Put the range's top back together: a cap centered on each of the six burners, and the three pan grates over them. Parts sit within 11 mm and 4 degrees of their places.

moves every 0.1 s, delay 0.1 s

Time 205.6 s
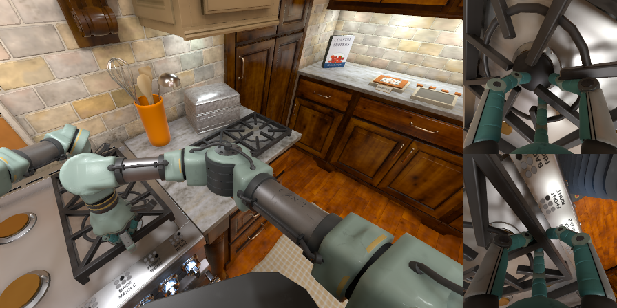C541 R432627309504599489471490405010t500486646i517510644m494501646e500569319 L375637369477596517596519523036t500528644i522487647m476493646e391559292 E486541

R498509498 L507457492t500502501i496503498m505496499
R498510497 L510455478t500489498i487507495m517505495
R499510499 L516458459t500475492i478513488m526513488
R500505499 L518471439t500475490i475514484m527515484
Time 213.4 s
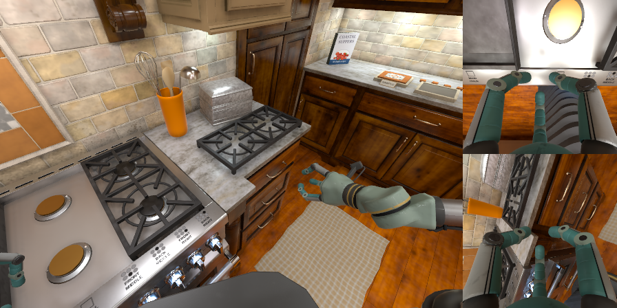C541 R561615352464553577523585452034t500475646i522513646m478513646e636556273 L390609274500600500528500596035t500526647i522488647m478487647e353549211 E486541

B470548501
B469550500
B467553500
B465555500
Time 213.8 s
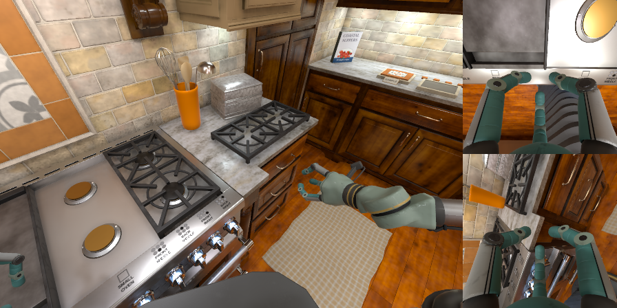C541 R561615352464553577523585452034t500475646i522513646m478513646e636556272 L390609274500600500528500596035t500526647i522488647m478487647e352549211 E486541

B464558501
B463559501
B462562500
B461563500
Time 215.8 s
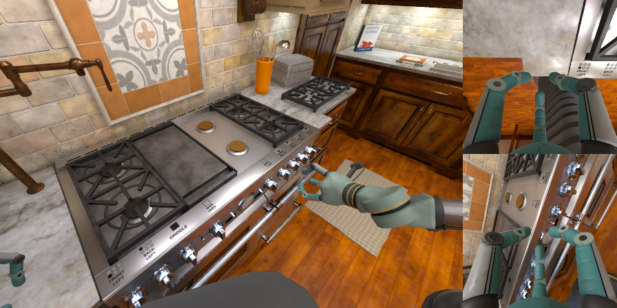C541 R561615352465553577523585452034t500475646i522513646m478513646e636556272 L390609275500600500528500596035t500526647i522488647m478487647e352549211 E486541

B463560500
B464558500
B466556500
B467553500
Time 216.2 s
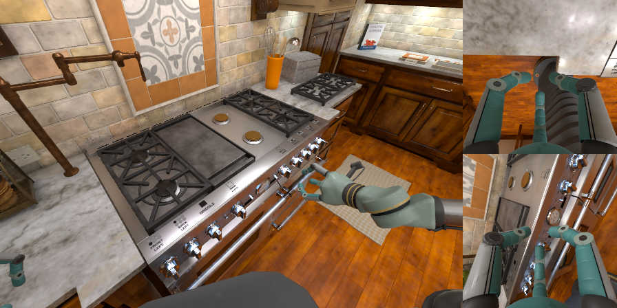C541 R561615352465553577523585452034t500475646i522513646m478513646e636556273 L390609275500600500528500596035t500526647i522488647m478487647e353549212 E486541

B469551500
B470548501
B472545501
B473542500
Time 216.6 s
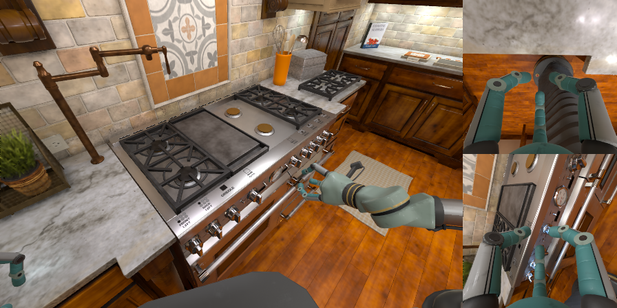C541 R561615352465553577523585452034t500475646i522513646m478513646e637556273 L390610275500600500528500596035t500526647i522488647m478487647e354549212 E486541

B475539500
B478536500
B480532501
B482529500
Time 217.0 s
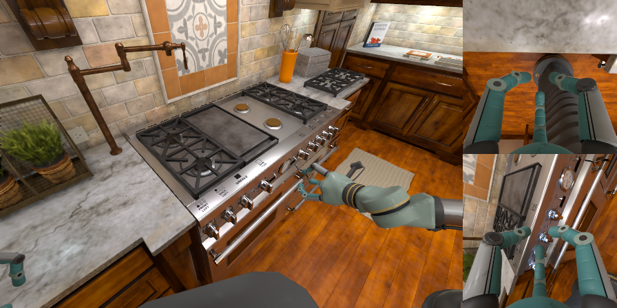C541 R561615352465553577523585452034t500475646i522513646m478513646e637556274 L390609275500600500528500596035t500526647i522488647m478487647e354549213 E486541

B484525500
B487522500
B489518500
B491515500
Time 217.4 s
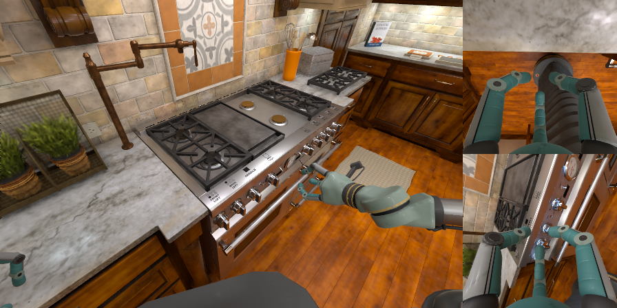C541 R561615352465553577523585452034t500475646i522513646m478513646e638556275 L390610275500600500528500596035t500526647i522488647m478487647e355549214 E486541

B493511500
B496507500
hold
hold
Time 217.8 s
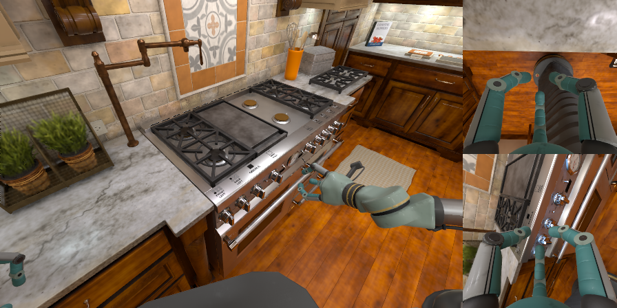C541 R561615352465553577523585452034t500475646i522513646m478513646e639556276 L390610275500600500528500596035t500526647i522488647m478487647e355549215 E486541

hold
B500501501
B501506505
B503513511
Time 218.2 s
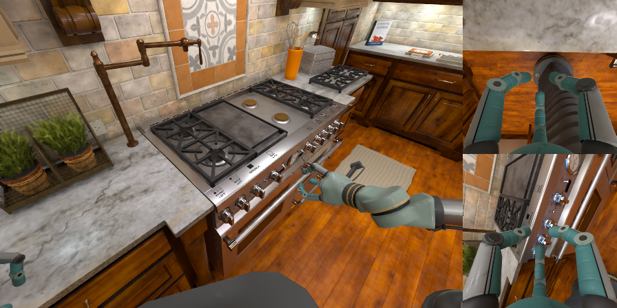C541 R561615352464553577523585452034t500475646i522513646m478513646e637556275 L390609274500600500528500596035t500526647i522488647m478487647e354549213 E486541

B505522519
B506529525
B508536532
B509542537
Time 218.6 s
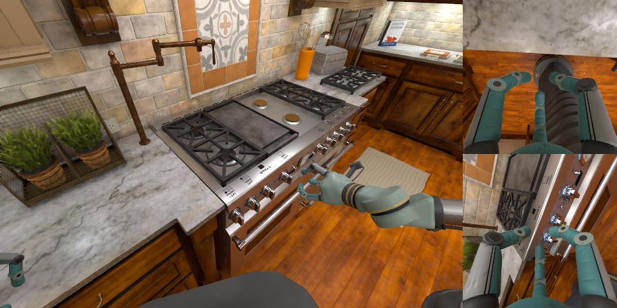C541 R560615352464553577523585452034t500475646i522513646m478513646e634556277 L389609275500600500528500596035t500526647i522488647m478487647e352549211 E486541

B510549543
B510555547
B511559552
B512563556
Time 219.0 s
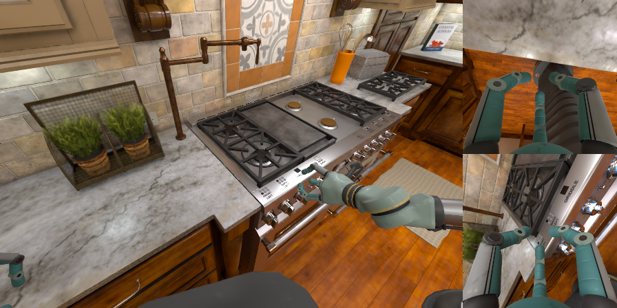C541 R561615352464553577523585452034t500475646i522513646m478513646e633556277 L390609274500600500528500596035t500526647i522488647m478487647e351549210 E486541

B513567559
B513570561
B513572563
B513573564
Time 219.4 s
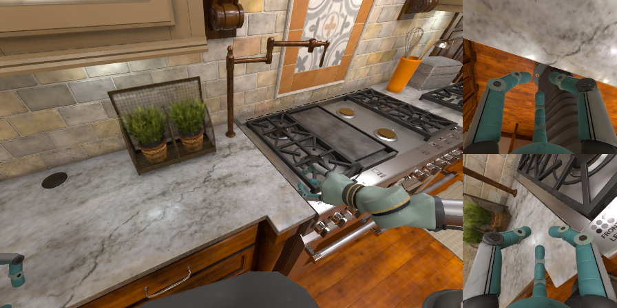C541 R561615352464553577523585452034t500475646i522513646m478513646e633556277 L390609274500600500528500596035t500526647i522488647m478487647e351549209 E486541

B513573564
B513573563
B513571562
B513569560
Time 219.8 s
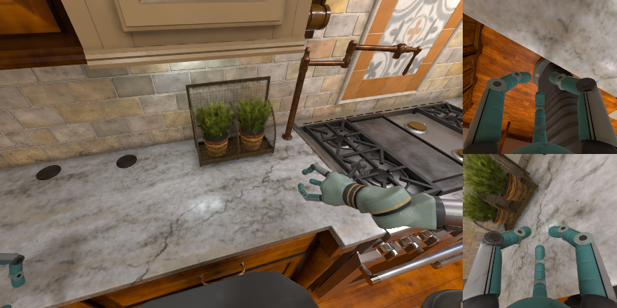C541 R561615352465553577523585452034t500475646i522513646m478513646e634555277 L390609274500600500528500596035t500526647i522488647m478487647e352549210 E486541

B512565558
B512561554
B511556550
B510551545
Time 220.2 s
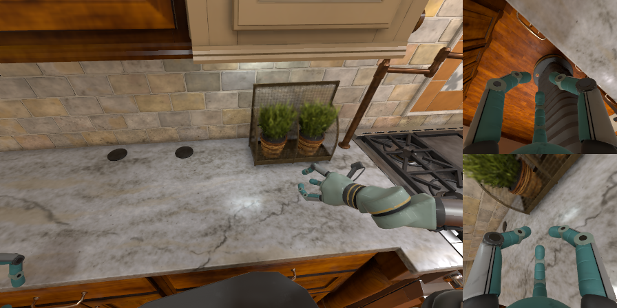C541 R562615352465553577523584452034t500475646i522513646m478513646e636555277 L390610274500600500528500596035t500526647i522488647m478487647e353549210 E486541

B509546540
B508539534
B507532528
B505524522
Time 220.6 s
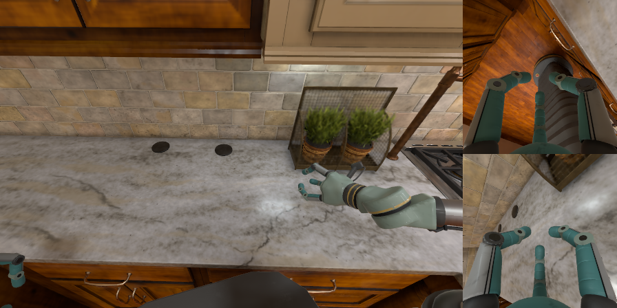C541 R562615352465553577523585452034t500475646i522513646m478513646e638555276 L391610274500600500528500596035t500526647i522488647m478487647e355549212 E486541

B504517515
B502509508
hold
hold
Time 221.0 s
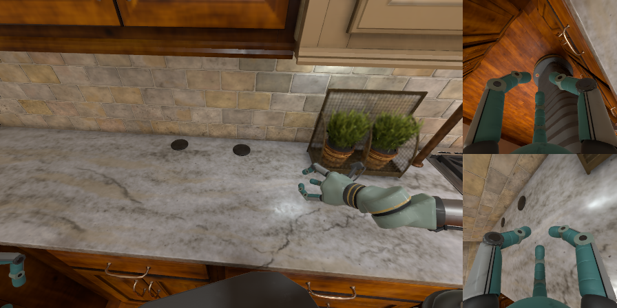C541 R562615352465553577523585452034t500475646i522513646m478513646e640555275 L391610275500600500528500596035t500526647i522488647m478487647e356549214 E486541

hold
hold
hold
hold
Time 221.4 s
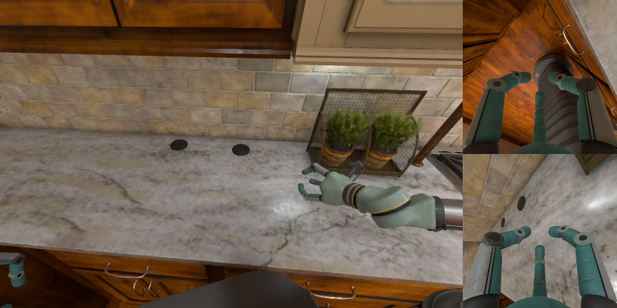C541 R561615352464553577523585452034t500475646i522513646m478513646e638556275 L390609274500600500528500596035t500526647i522488647m478487647e354549214 E486541

hold
hold
hold
R490502513500503500500t500495500i504502500m496503500
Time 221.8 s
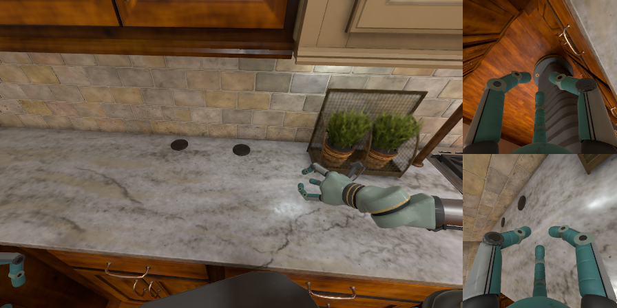C541 R561615352465553577523585452034t500475646i522513646m478513646e638556275 L390609275500600500528500596035t500526647i522488647m478487647e355549214 E486541

R478504528499505500500t500489500i509505500m491505500
R463507545499508500500m491505500
R457509554499510500500
R453510559499511500500
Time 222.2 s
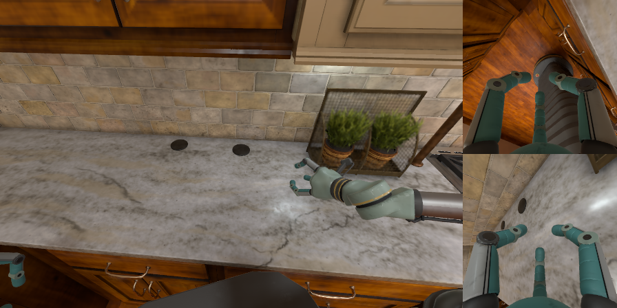C541 R554617362469554578520584450053t500465646i529517646m471517647e631565290 L390609275500600500528500596035t500526647i522488647m478487647e355549214 E486541

R452510560499511499500
R452509559499511499500
R452509558499512499500e435522558
R452509559499512500500e432519552
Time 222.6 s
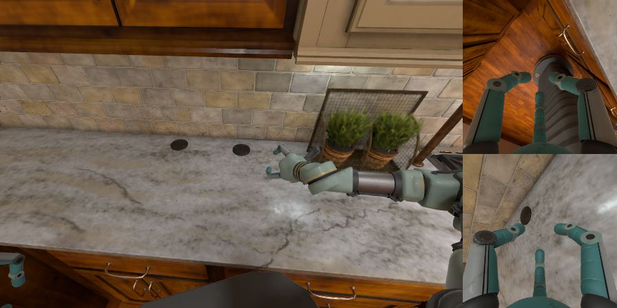C541 R539621382479555581514583446056t500464646i531518646m469518647e612576310 L390609274500600500528500596035t500526647i522488647m478487647e355549213 E486541

R452509559499512500500
R452510560499511500500
R454509558499511500500
R460508550499509500500
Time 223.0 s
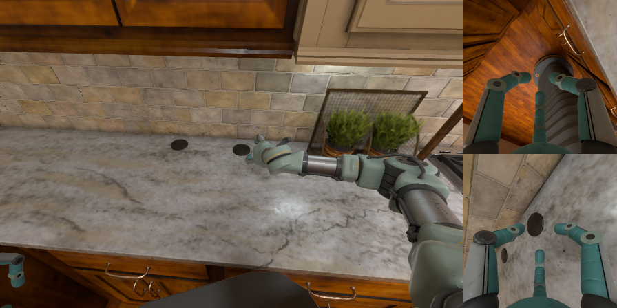C541 R523625402490557582507582444056t500464646i531518646m469518647e589581325 L390609274500600500528500596035t500526647i522488647m478487647e355549213 E486541

R469506539499508500500
R482503524
hold
hold
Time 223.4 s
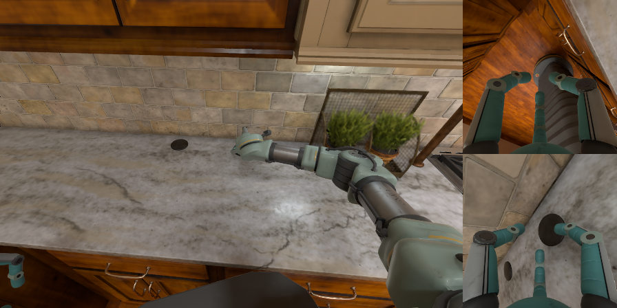C541 R513627415497558581502582442056t500464646i531518646m469518647e574582329 L390610274500600500528500596035t500526647i522488647m478487647e356549213 E486541

hold
hold
R501499499
hold
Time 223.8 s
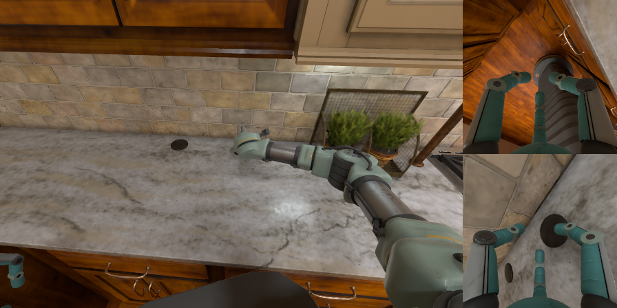C541 R513627415497558582502582442056t500464646i531518646m469518647e574582330 L390609274500600500528500596035t500526647i522488647m478487647e355549213 E486541

R500499501
R500502512
R500505525
R500508536
